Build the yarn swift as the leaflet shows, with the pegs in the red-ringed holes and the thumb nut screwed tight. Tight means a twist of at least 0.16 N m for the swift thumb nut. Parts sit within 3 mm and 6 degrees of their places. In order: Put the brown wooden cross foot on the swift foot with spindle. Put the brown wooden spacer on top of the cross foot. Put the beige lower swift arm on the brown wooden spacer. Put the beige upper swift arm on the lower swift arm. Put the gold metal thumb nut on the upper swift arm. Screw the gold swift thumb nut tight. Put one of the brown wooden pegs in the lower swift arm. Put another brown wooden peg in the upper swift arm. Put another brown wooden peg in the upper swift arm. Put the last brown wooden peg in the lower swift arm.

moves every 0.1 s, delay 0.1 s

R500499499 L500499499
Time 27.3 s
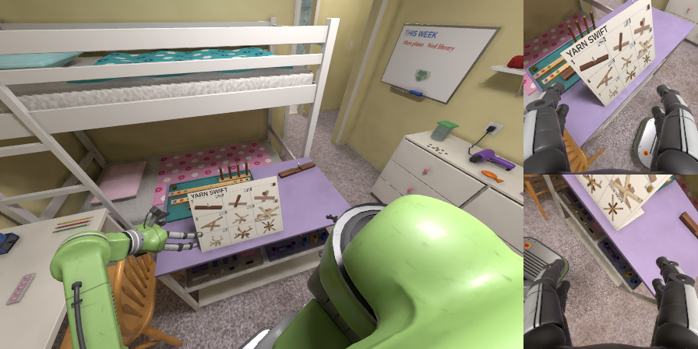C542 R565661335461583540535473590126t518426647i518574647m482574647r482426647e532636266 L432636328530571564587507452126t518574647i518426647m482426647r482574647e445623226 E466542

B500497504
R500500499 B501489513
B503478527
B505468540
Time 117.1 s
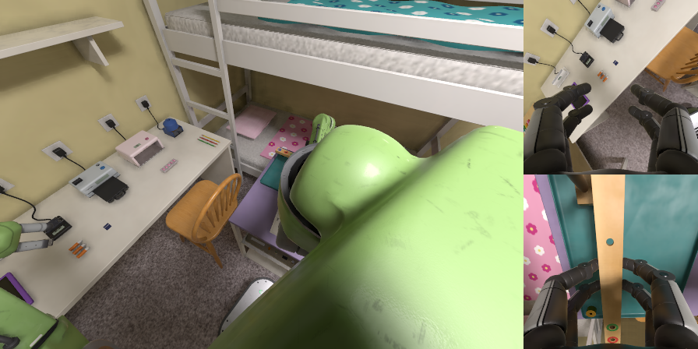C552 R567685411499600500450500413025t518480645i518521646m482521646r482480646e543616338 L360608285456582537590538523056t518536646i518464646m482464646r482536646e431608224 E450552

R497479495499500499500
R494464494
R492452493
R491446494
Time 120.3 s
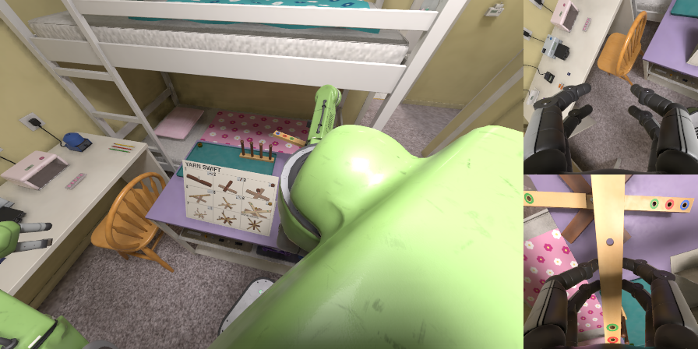C552 R561653409499600500449500414025t518480645i518521646m482521646r482480645e533606338 L359606285455582537589539523056t518536646i518464646m482464646r482536646e425607225 E450552

B470491483
B485495490
hold
hold
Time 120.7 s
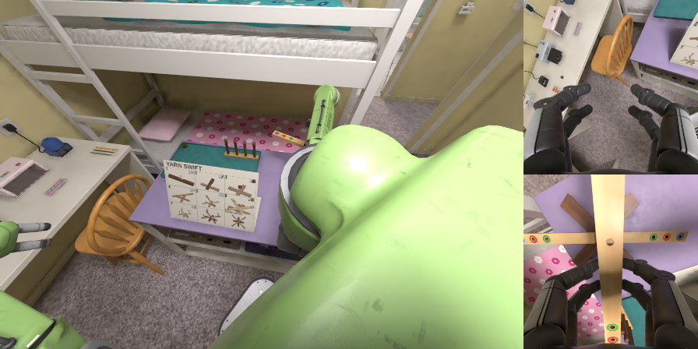C552 R560653409499600500449500414025t518480645i518521646m482521646r482480645e538606337 L359607285455582537589538523056t518536646i518464646m482464646r482536646e429607225 E450552

hold
hold
hold
hold
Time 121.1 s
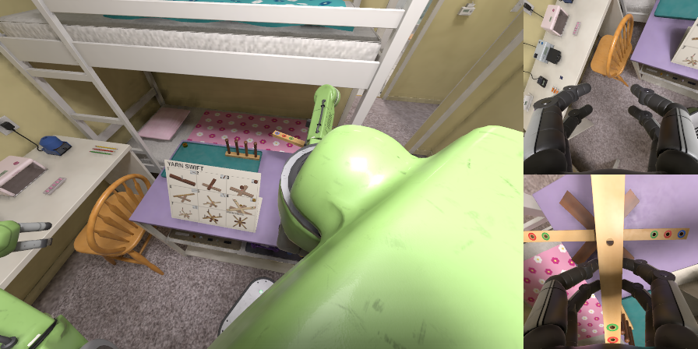C552 R562653408500600500449500414025t518480645i518521646m482521646r482480645e541605335 L360607285456582536590538523056t518536646i518464646m482464646r482536646e432607224 E450552

hold
hold
hold
R500506502
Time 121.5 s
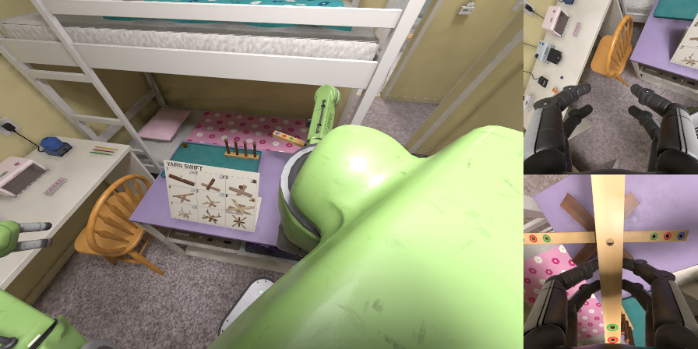C552 R561653409499600500449500414025t518480645i518521646m482521646r482480645e540605336 L359607285456582537590538523056t518536646i518464646m482464646r482536646e431607225 E450552

R502515505
R504529509500501499500
R505540513500502499500
R503548513
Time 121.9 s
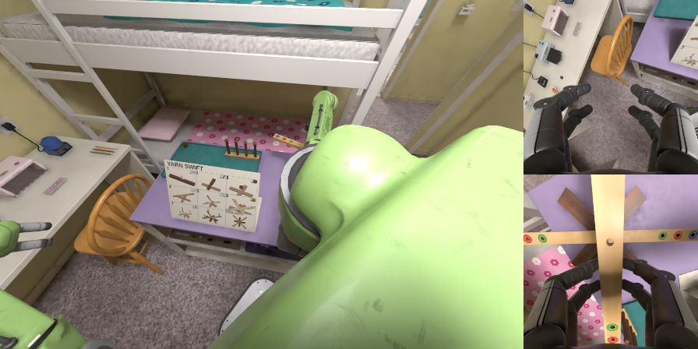C552 R563665413500600499448499415025t518480645i518521646m482521646r482480645e541609340 L360607285456582537590538523056t518536646i518464646m482464646r482536646e431607225 E450552

R501547511501500499500
R500536505
R500522501
R500510499
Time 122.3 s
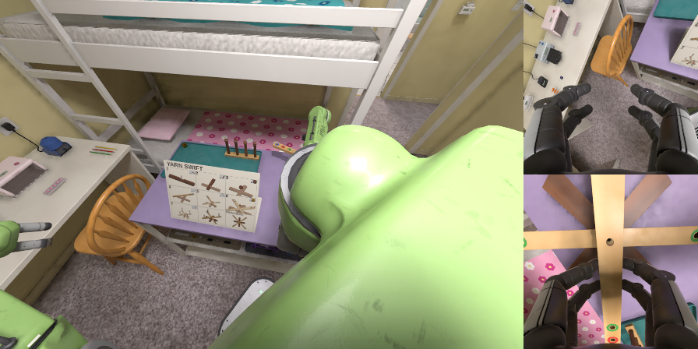C552 R563681416500600499448499415025t518480645i518521646m482521646r482480645e541611342 L360607285456582537590538523056t518536646i518464646m482464646r482536646e431607224 E450552

hold
L501499498
hold
hold
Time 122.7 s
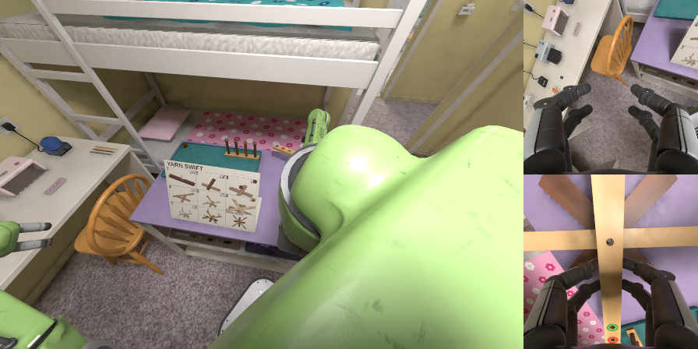C552 R563683416500600500448500415025t518480645i518521646m482521646r482480645e541612342 L360607285456582537590538523056t518536646i518464646m482464646r482536646e431607224 E450552

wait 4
R500498498
hold
R500498498
hold
hold
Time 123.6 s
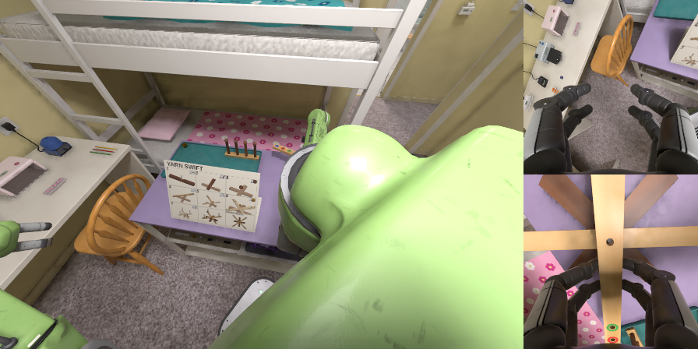C552 R563683416500600500448500415025t518480645i518521646m482521646r482480645e541612342 L360607285456582537590538523056t518536646i518464646m482464646r482536646e431607224 E450552

R500502498500499500500i500456473m500456473r500542476
R501506498
R501508499
R500508499500500500500
R500506499
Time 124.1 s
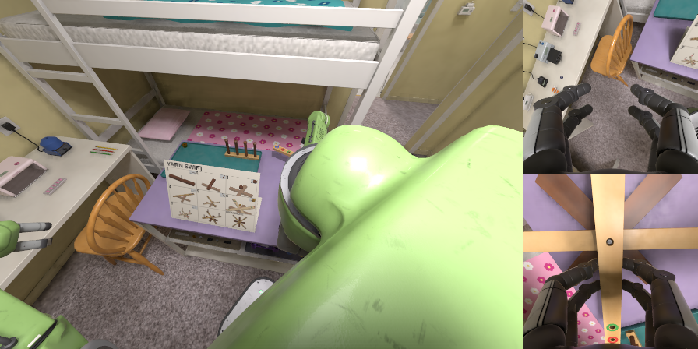C552 R563686416500600500449500414025t518480645i518521646m482521646r482480646e542612343 L360607285456582537590538523056t518536646i518464646m482464646r482536646e431607224 E450552

R500503499
R499500499
R497500498
R498501498
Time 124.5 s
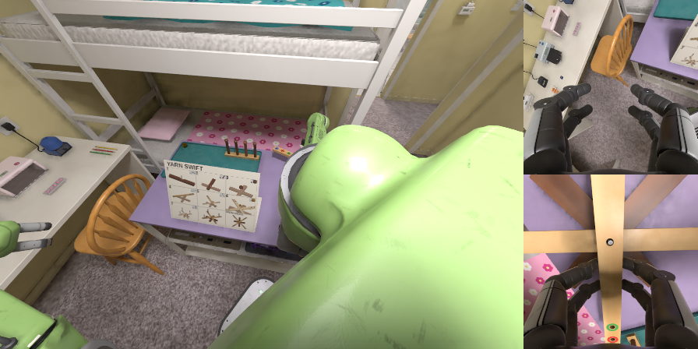C552 R563688416500600500449500414025t518480645i518521646m482521646r482480646e542612343 L360607285456582537590538523056t518536646i518464646m482464646r482536646e431607224 E450552

R500502499
hold
R501498498
hold
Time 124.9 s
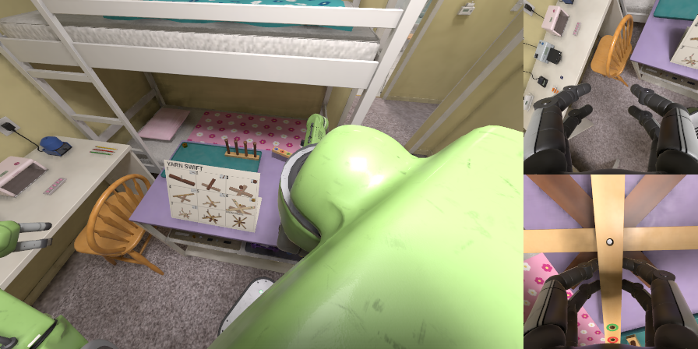C552 R563689417500600500449500414025t518480645i518521646m482521646r482480646e542612343 L360607285456582537590538523056t518536646i518464646m482464646r482536646e431607224 E450552

hold
R500499499500500500500
R500500499
R499500498
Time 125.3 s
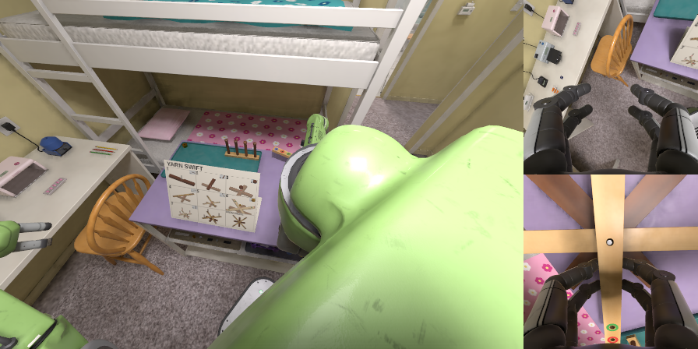C552 R563689417499600500449499414025t518480645i518521646m482521646r482480646e542612344 L360607285456582537590538523056t518536646i518464646m482464646r482536646e431607224 E450552

R498500497
R501501498
R504501499500501500500
R503502499
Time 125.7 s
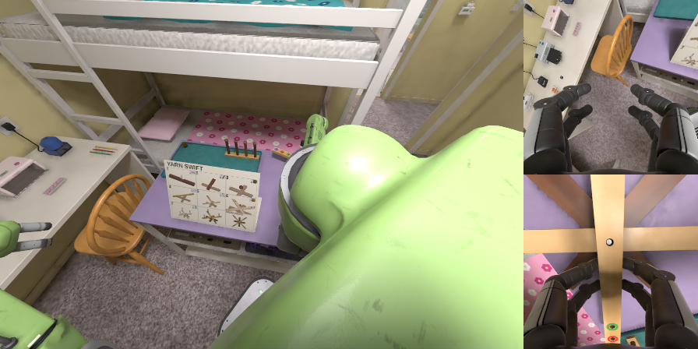C552 R563689417500600500448499414025t518480645i518521646m482521646r482480646e542612344 L360607285456582537590538523056t518536646i518464646m482464646r482536646e431607225 E450552

R500502498
hold
hold
hold
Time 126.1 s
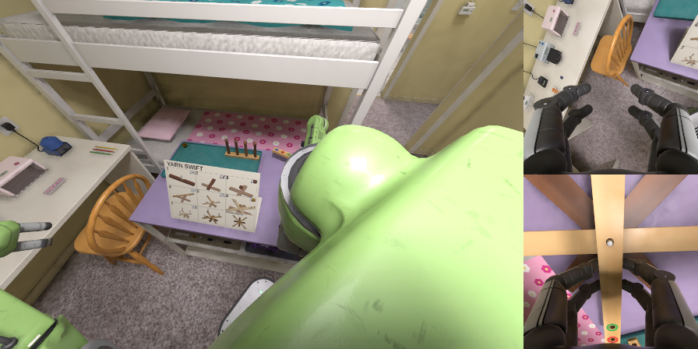C552 R563691416499600500448499415025t518480645i518521646m482521646r482480646e542612344 L360607285456582536590538523056t518536646i518464646m482464646r482536646e431607224 E450552

R500498498500499500500
R500500498
R499500498
R498500498
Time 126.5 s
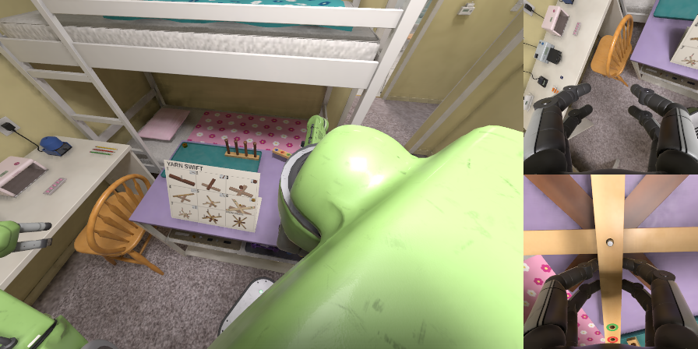C552 R563691417499600500449499414025t518480645i518521646m482521646r482480646e542612344 L360607285456582537590538523056t518536646i518464646m482464646r482536646e431607224 E450552

R498500499
R500500500
hold
R500498498
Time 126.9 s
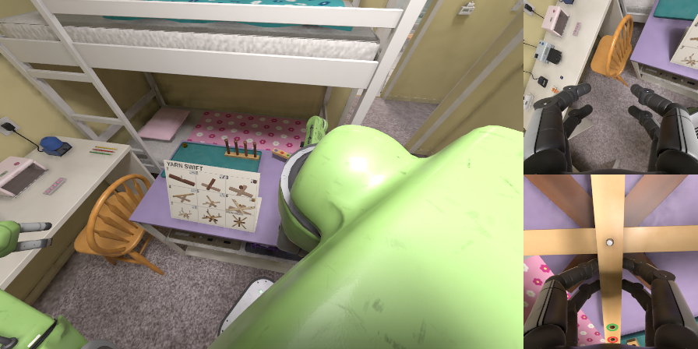C552 R563692417499600499449499414025t518480645i518521646m482521646r482480646e542611345 L360607285456582537590538523056t518536646i518464646m482464646r482536646e431607224 E450552

R500499497
R502499497
R502500498
R500501498
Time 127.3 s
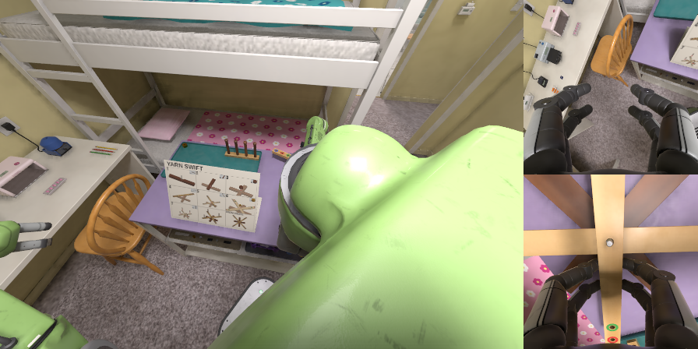C552 R563692416499600500449499414025t518480645i518521646m482521646r482480646e542612344 L360607285456582537590538523056t518536646i518464646m482464646r482536646e431607224 E450552

R500502498
R500501498
hold
hold
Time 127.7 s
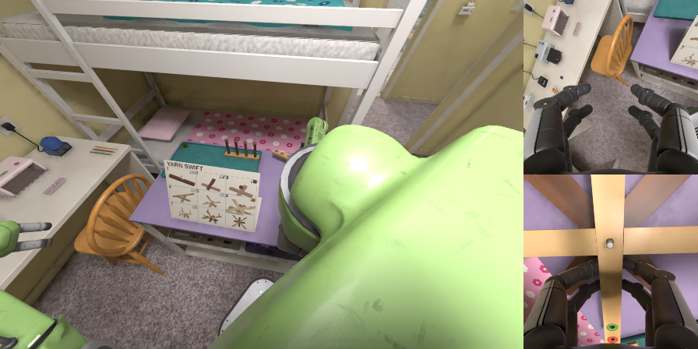C552 R563694416499600500449499414025t518480645i518521646m482521646r482480646e542612345 L360607285456582537590538523056t518536646i518464646m482464646r482536646e431607224 E450552

R499499498t500515495i500475490m500475490r500524491
Rt500501500i500499500m500499500r500501500
Rt500499500i500501500m500501500r500499500
R500499498t500499500i500501500m500501500
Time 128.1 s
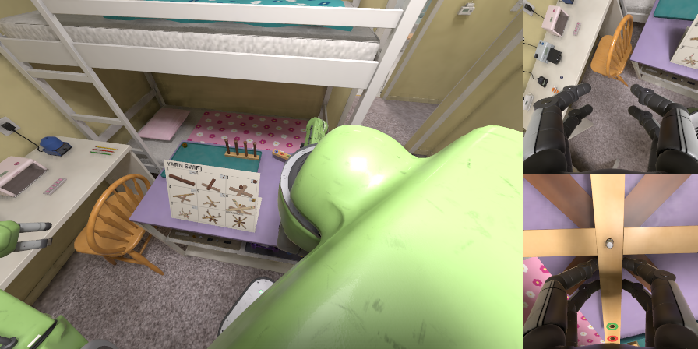C552 R563694417499600500449499414028t518478646i518522646m482522646r482478646e542612345 L360607285456582537590538523056t518536646i518464646m482464646r482536646e431607224 E450552

Rt500499499i500501499m500501499r500499499
Rt500498500i500502500m500502500r500498500
Rt500495500i500505500m500505500r500494500
Rt500495500
Rt500497500
hold
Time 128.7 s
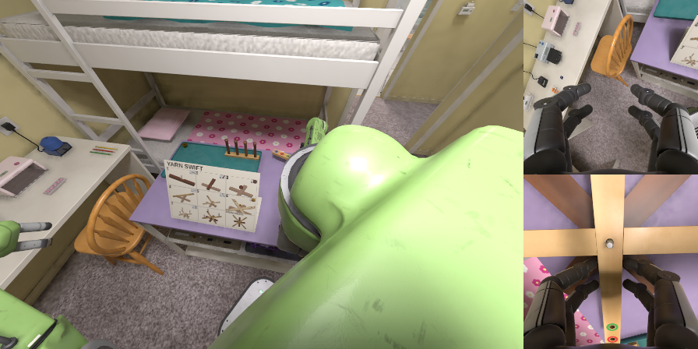C552 R563694416499600499449499414040t518472646i518528646m482528646r482472646e542612345 L360607285456582537590538523056t518536646i518464646m482464646r482536646e431607224 E450552

R500495499
R500488499t500499501
R500484498501501500500
R499484498502503500500
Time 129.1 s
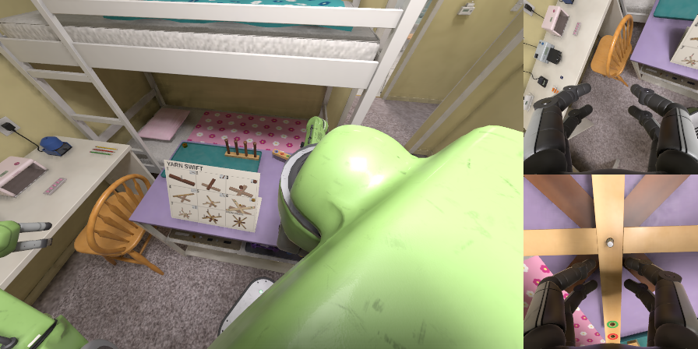C552 R563691417499600500449499414041t518471646i518528646m482528646r482471646e542612343 L360607285456582537590538523056t518536646i518464646m482464646r482536646e431607224 E450552

R498485497505508499500
R497483497508514499500
R495481495512520500500
R494478495515525500500
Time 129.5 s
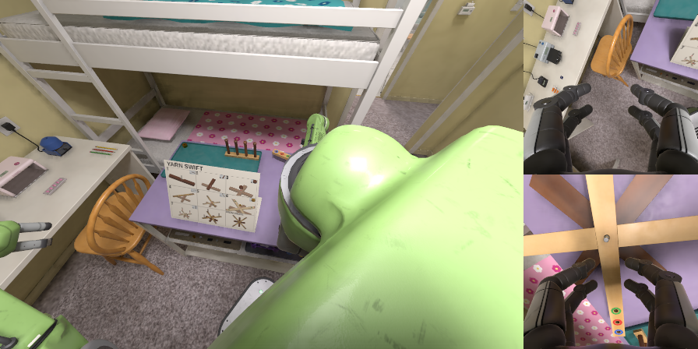C552 R562685416501600507439506421042t518471647i518528646m482528646r482471646e540617338 L360607285456582536590538523056t518536646i518464646m482464646r482536646e431607224 E450552

R493477494516529502500
R492476494517530504500
R492477495517530506500
R492477495517530508500
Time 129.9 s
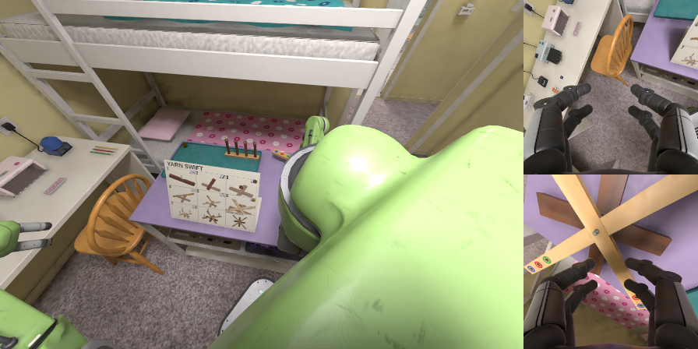C552 R560676415506596528413519454042t518471647i518528646m482528646r482471646e535626324 L360607285456582536590538523056t518536646i518464646m482464646r482536646e431607225 E450552

R492478495516530510500
R492479494515530512500
R492479494513529513500
R491479494512529515500
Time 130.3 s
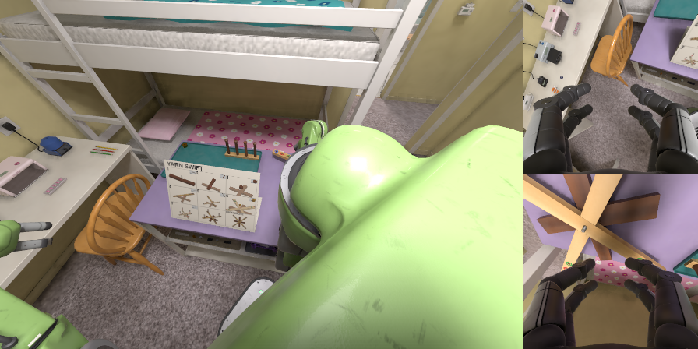C552 R556665414511587548401509506042t518471647i518528646m482528646r482471646e531631310 L360607285456582536590538523056t518536646i518464646m482464646r482536646e431607225 E450552

R491479494510529517500e495502489
R491480493507529518500e496500495
R491481493504529519500
R491480493502529520500
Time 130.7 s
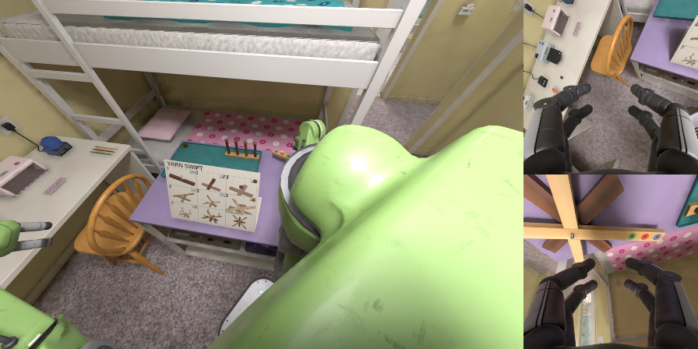C552 R552656412512583554413482546042t518471647i518528646m482528646r482471646e529631307 L360607285456582537590538523056t518536646i518464646m482464646r482536646e431607225 E450552

R492480492502529520500
R492478492502530520500
R493477491503530519500
R493476491504529519500
